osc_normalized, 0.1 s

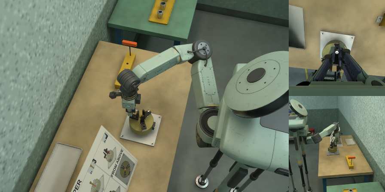R 593 -31 137, 0 0 -100, 17 -99 0, 9. Base. Camera 349 616 1351, 14 -52 -84, -96 -29 1

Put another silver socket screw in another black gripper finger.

[-0.006, 0.002, -0.019, 0.000, 0.000, 0.000, 1.00, 0.000, 0.000, 0.000]
